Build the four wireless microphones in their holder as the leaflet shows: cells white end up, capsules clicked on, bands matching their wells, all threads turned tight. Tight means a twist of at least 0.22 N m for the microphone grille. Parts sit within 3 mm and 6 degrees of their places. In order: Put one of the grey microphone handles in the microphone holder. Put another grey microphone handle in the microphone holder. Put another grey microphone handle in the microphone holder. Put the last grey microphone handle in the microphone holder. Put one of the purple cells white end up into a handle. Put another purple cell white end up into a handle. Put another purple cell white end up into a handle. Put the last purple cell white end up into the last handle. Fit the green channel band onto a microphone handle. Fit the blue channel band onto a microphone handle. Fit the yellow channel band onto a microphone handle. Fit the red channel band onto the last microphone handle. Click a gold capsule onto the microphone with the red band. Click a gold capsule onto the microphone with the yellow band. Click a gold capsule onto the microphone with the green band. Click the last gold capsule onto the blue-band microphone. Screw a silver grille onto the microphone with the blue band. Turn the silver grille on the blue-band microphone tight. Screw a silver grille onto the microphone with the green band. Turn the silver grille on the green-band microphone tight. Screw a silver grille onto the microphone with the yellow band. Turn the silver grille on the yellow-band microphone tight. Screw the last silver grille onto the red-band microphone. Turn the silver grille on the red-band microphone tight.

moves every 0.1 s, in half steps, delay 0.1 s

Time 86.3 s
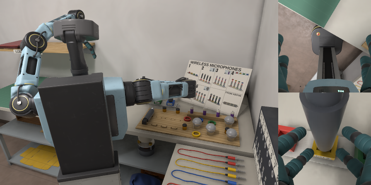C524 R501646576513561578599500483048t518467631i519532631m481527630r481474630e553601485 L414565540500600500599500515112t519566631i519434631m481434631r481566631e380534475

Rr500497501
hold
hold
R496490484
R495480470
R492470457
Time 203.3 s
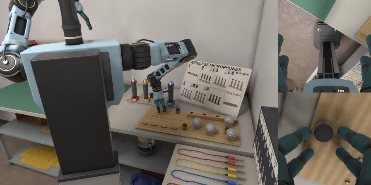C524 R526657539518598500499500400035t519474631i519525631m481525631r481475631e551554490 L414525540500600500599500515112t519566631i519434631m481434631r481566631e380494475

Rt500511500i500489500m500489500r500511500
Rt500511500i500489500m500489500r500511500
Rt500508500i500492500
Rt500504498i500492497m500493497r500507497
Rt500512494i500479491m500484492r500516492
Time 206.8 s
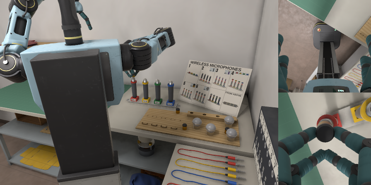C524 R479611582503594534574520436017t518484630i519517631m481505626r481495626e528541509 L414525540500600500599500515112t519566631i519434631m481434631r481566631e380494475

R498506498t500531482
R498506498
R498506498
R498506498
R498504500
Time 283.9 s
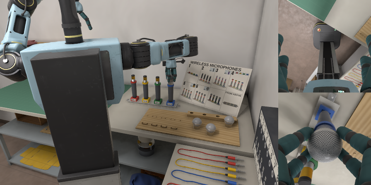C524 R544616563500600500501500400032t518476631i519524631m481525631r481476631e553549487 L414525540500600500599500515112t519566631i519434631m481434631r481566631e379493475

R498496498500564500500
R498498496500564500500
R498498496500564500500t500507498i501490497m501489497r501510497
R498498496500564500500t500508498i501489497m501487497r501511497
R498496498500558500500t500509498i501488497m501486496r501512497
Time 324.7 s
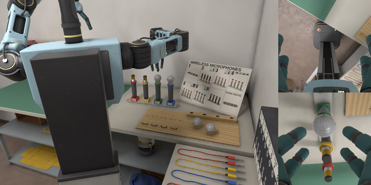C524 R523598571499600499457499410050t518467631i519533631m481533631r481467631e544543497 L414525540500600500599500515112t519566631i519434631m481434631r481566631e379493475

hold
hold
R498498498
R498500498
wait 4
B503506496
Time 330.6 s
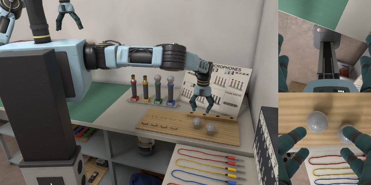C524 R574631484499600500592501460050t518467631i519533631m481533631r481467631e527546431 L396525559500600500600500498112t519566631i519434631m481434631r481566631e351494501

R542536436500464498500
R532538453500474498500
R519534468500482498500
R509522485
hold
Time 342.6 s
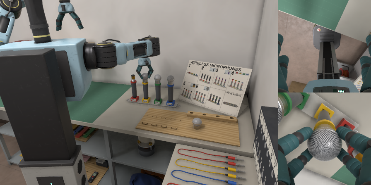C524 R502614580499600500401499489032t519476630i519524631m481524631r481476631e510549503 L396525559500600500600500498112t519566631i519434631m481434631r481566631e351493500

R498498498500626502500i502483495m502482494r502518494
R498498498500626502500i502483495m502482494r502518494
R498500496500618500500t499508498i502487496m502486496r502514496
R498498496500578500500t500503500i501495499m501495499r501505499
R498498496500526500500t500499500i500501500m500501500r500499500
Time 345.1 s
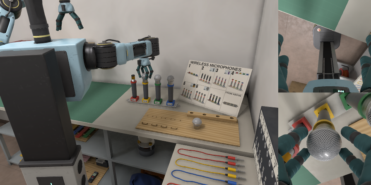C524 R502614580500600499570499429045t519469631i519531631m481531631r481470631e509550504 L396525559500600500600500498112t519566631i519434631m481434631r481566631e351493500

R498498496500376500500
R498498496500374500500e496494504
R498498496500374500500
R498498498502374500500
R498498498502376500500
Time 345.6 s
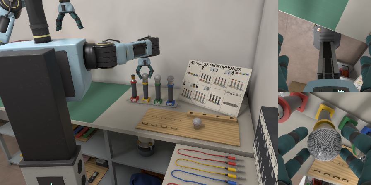C524 R502615580501600499598499518045t519469631i519531631m481531631r481470631e510549504 L396525559500600500600500498112t519566631i519434631m481434631r481566631e351493500

R498498498500376500500
R498498496500376500500
R498498496500380500500t500505500i500494500m500495500r500505500
R498498496500410500500t500501500i500498500m500498500r500502500
R500498498500446500500t500505500i500492499m500492499r500508499
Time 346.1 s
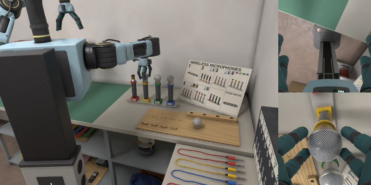C524 R502615580500600501542499591044t519470631i519530631m481530631r481470631e510549503 L396525559500600500600500498112t519566631i519434631m481434631r481566631e351493500

Rt500504500i500495500m500496500r500504500
Ri500499500m500496500r500504500
Rt500501500i500498500m500499500r500501500
R498498496t500505499i500490498m500491498r500509498
Rt500509497i500482495m500483495r500516495
R498498496500506500500t500512497i500479494m500480494r500520494
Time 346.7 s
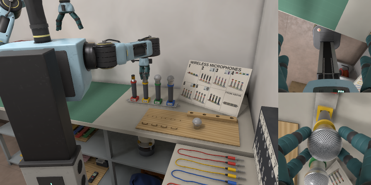C524 R502615580500600500519500598036t519474631i519526631m481525631r481474631e510550503 L396525559500600500600500498112t519566631i519434631m481434631r481566631e351493500

R498498496500544500500m500483494
R498496496500586500500
R498498498500614498500
R496498498500624498500
R496498498500628500500
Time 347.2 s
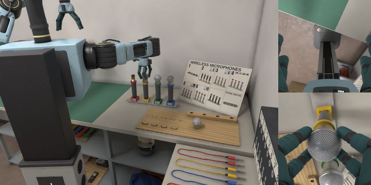C524 R502615580501600500558500582033t519476630i519524631m481523630r481476630e510550503 L396525559500600500600500498112t519566631i519434631m481434631r481566631e351493500

R496498496502628500500e496494504
R498498496500628500500
R498496496500628500500
R498498498500628500500
R498498498500628500500
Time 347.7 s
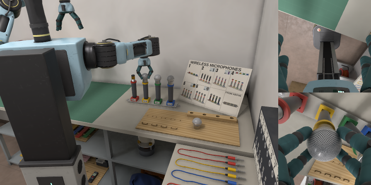C524 R502615580500600499600500496033t519476630i519524631m481523630r481476630e510549504 L396525559500600500600500498112t519566631i519434631m481434631r481566631e351492500

R498498498500628500500
R498498496500628500500
R498498496500628500500
R498498496500628500500
R498498498500628500500
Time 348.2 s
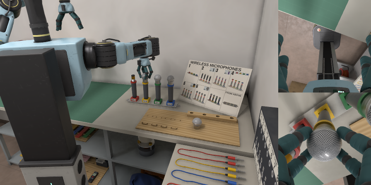C524 R502615580500600499552500414033t519476630i519524631m481523630r481476630e510550504 L396525559500600500600500498112t519566631i519434631m481434631r481566631e351492500

R498498498498628500500
R498498498498626500500
R496498496500626500500e498494502
R498498496500628500500
R498496496500628500500
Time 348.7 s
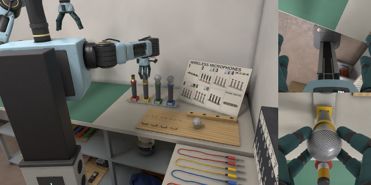C524 R502615580499600499457499410033t519476630i519524631m481523630r481476630e510550504 L396525559500600500600500498112t519566631i519434631m481434631r481566631e351492500

R498498498500628500500
R498498498500628500500
R498498496500628500500
R498498496500628502500
R498498496500628502500
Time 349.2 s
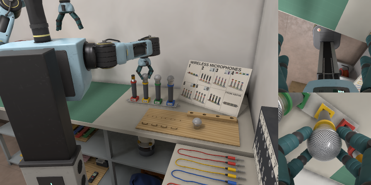C524 R502615580500600500401500487033t519476630i519524631m481523630r481476630e510549503 L396525559500600500600500498112t519566631i519434631m481434631r481566631e351493500

R498498496500628500500
R498498498500628500500
R498498498500620500500t499508498i500486495m500488496r500514496
R498498498500580500500t500503499i500495499m500496499r500505499
R498496496500528500500t500499500i500501500m500501500r500499500e496494504
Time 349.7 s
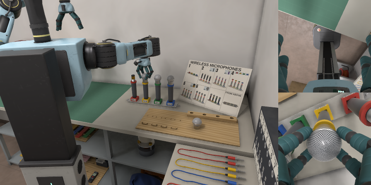C524 R502615580500600501434499575033t519476630i519524631m481523630r481476630e510549503 L396525559500600500600500498112t519566631i519434631m481434631r481566631e351493500

R498496496500462500500t500497500i500503500m500503500r500497500
R498498496500414500500t500495500i500504500m500504500r500495500
R498498498500386500500
R498498498500376500500r500498500
R498498498500374500500i500502500m500502500r500499500
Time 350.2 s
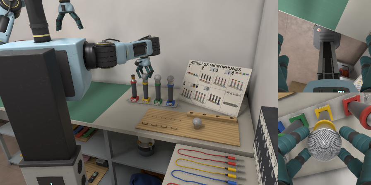C524 R502615580500600500416500555042t519471630i519529631m481527630r481471631e510549503 L396525559500600500600500498112t519566631i519434631m481434631r481566631e351492500

R498498496500374500500m500503500r500499500
R498498496500374500500
R498498496500376500500
R498498498500376500500t499499500
R498498498502374500500t499499501m500501501r500499501
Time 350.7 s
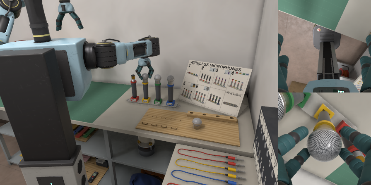C524 R502615580499600500408499462044t519470630i519530631m481530630r481470631e510549504 L396525559500600500600500498112t519566631i519434631m481434631r481566631e351492500

R498498498502374500500
R498498498502374500500
R498498496500376500500
R498498496500376500500e495494507
R498498496500376500500
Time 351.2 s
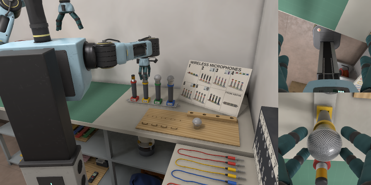C524 R502615580499600499480499402046t518469631i519530631m481531631r481469631e510550504 L396525559500600500600500498112t519566631i519434631m481434631r481566631e351492500

R498496498502374500500
R498496498502374500500
R498498498502374500500
R498498496500376498500
R498498496500376498500
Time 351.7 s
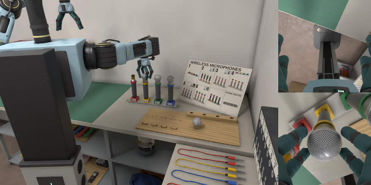C524 R502615580500600499570500428045t518469631i519530631m481531631r481469631e510549504 L396525559500600500600500498112t519566631i519434631m481434631r481566631e351493500

R498498496500374500500
R498498498500374500500
R498498498500374500500
R498498498500376500500
R498498496500376500500
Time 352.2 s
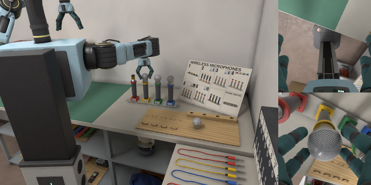C524 R502615580501600500598499517045t518469631i519530631m481531631r481469631e510550504 L396525559500600500600500498112t519566631i519434631m481434631r481566631e351493500

R498498496500376500500
R498498496500374500500
R498498498500380500500t500506500i500494501m500494500r500507500e496496504
R498498498500412500500t500502499i500498500m500497499r500503499
R498496498500448500500t500507498i500490498m500490498r500510498
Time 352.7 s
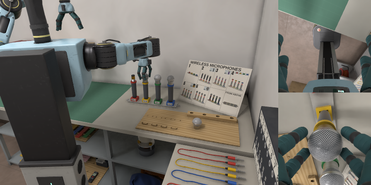C524 R502615580501600500542499591044t518470631i519530631m481530631r481470632e510550503 L396525559500600500600500498112t519566631i519434631m481434631r481566631e351493500

R498498496500476500500t500505500i500494500m500495500r500506500
Rt500501500m500501500
Rt500503500i500495499m500494499r500506499
R498498498t500508498i500486496m500486496r500513496
Rt500512496i500480493m500479493r500519493
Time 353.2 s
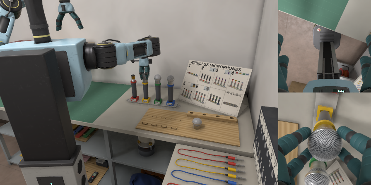C524 R502615580501600501519499598036t518474631i519525632m481527631r481475632e510549503 L396525559500600500600500498112t519566631i519434631m481434631r481566631e351493500

hold
Rt500511497m500481494
R498496496500508500500
R498498496500544500500
R498498496500586500500
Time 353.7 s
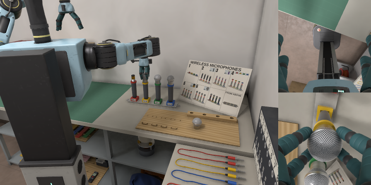C524 R502615580501600500520499598032t519476630i519524631m481525630r481477631e510549503 L396525559500600500600500498112t519566631i519434631m481434631r481566631e351493500

R498498498500614500500
R498498498500626500500
R498498498500628500500
R498498496500628500500
R498498496500626500500
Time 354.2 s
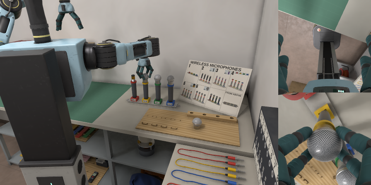C524 R502615580501600500585500553032t519476630i519524631m481525630r481477631e510550504 L396525559500600500600500498112t519566631i519434631m481434631r481566631e351493500

R498498496500628500500
R498498498500628498500
R498498498500628498500e493494507
R496498498500628500500
R498498496500628500500
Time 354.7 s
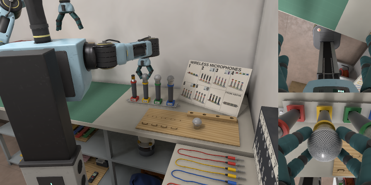C524 R502615580500600499591499458032t519476630i519524631m481525630r481477631e509550504 L396525559500600500600500498112t519566631i519434631m481434631r481566631e351493500

R498498496500628500500
R498498496500626500500
R498498496500626498500
R498498496500628500500
R498498496500628500500
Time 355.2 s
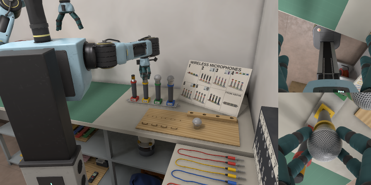C524 R502615580500600499515499401032t519476630i519524631m481525630r481477631e510549504 L396525559500600500600500498112t519566631i519434631m481434631r481566631e351493500

R498498498500628500500
R498498498498628500500
R498498498498628500500
R496498496500628500500
R498498496500628500500e498494504
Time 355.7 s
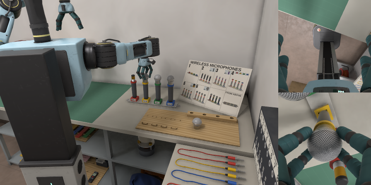C524 R502615580499600500425499434032t519476630i519524631m481525630r481477631e510550504 L396525559500600500600500498112t519566631i519434631m481434631r481566631e351493500

R498498496500628500500
R498498498500628500500
R498498498500628500500
R498498496500626500500
R498498496500626500500
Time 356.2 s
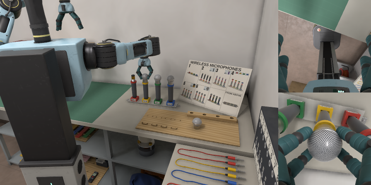C524 R502615580500600501404499527032t519476630i519524631m481525630r481477631e510549503 L396525559500600500600500498112t519566631i519434631m481434631r481566631e351493500

R498498496500620500500t499508498i501486496m501486496r501514496
R498498498500580502500t500503500i500495499m500495499r500505499
R498498498500528502500t500499500i500501500m500501500r500499500
R498498496500462500500t500497500i500503500m500503500r500497500
R498498496500414500500t500496500i500504500m500504500r500496500
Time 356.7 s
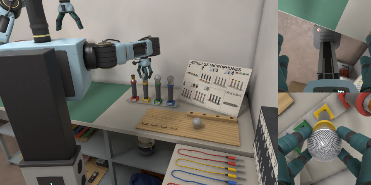C524 R502615580500600501445499584034t519475631i519525631m481526631r481475631e510549503 L396525559500600500600500498112t519566631i519434631m481434631r481566631e351493500

R498498498500386500500i500503500
R498498498502376500500
R498498498502374500500
R498498496500374500500t500499500i500502500m500501500r500498500
R498496496500376500500r500497500e493496509
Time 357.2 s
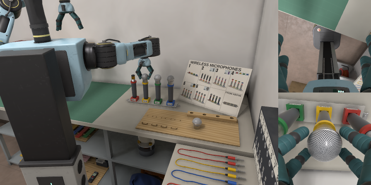C524 R502615580499600501402499519042t519471631i519528631m481529631r481472631e510550503 L396525559500600500600500498112t519566631i519434631m481434631r481566631e351493500

R498496498500376500500t500499500i500502500m500501500
R498498498502374500500
R498498498502374498500t500499500
R498498496502374498500i500501500
R498498496500376500500
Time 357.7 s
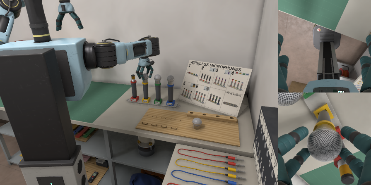C524 R502615580499600500429499429044t519470631i519530631m481530631r481469631e510549504 L396525559500600500600500498112t519566631i519434631m481434631r481566631e351492500

R498498496500376500500
R498498498500374500500
R498498498502374500500
R498498498502374500500
R498498496502376500500
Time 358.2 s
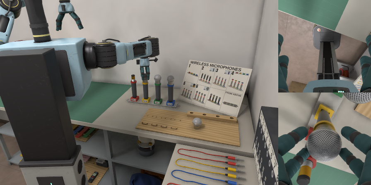C524 R502615580499600499519499402045t519469630i519531631m481530631r481469631e509550504 L396525559500600500600500498112t519566631i519434631m481434631r481566631e351492500

R498498496500376500500
R498498496500376500500
R496498498500374500500
R498498498502374500500e498494504
R498498498502374500500
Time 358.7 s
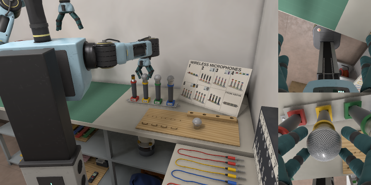C524 R502615580500600499592499460045t519469630i519531631m481530631r481469631e509550504 L396525559500600500600500498112t519566631i519434631m481434631r481566631e351492500

R498496496502376500500
R498496496500376500500
R498498496500376500500
R498498498500374500500
R498498498500374500500
